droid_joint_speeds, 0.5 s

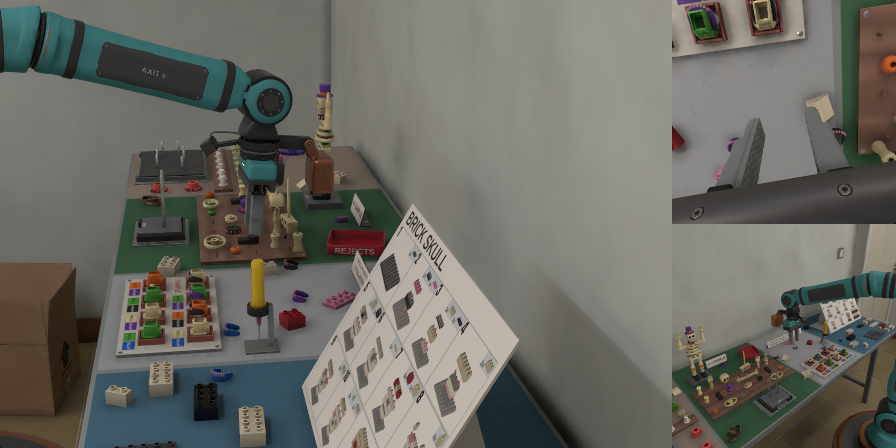R joints -18 -3 111 1 78 7, 563 166 112, -9 -2 -100, -18 98 0, 37. Base. Camera 591 -1406 641, 7 94 -32, 100 -7 0

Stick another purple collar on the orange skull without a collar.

[-0.24, 0.36, -0.42, 0.00, -0.02, 0.03, 0.66, 0.000, 0.000, 0.000]
